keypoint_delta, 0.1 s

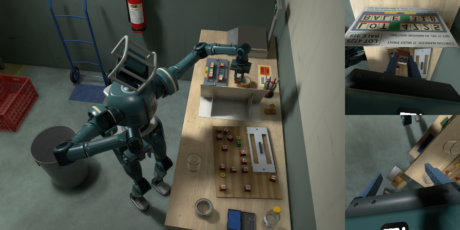R -190 1215 740, 0 100 0, 75 0 66, 110. L 361 1219 1311, 0 100 0, 94 0 -35, 25. Base. Camera 1560, -2 76 65, 100 3 0

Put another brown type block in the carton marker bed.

R500500501500499499500500499 L500500501477500508523500491 B487519565
